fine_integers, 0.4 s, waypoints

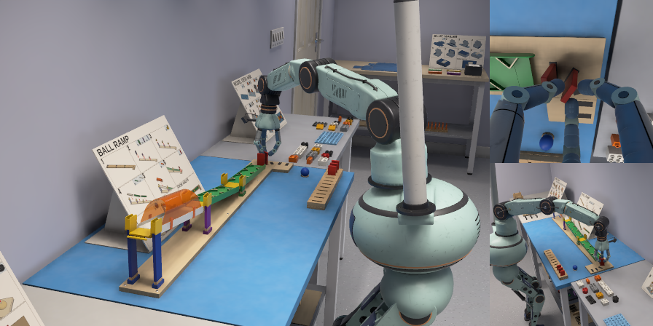R 462 -500 59, 2 7 -100, -49 -87 -7, 19, tips 0 -18 147, 15 9 146, -15 9 147. Base. Camera -101 1548 679, 29 -91 -30, -95 -30 2
46175,-50050,5929,-29663,7802,-56,1885,0,-1784,14673,1454,913,14610,-1475,897,14652,0,0,0

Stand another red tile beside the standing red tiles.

45829,-49944,7836,-29697,7672,-52,2698,0,-2146,14681,1855,1113,14710,-1878,1092,14652,5,-9,0
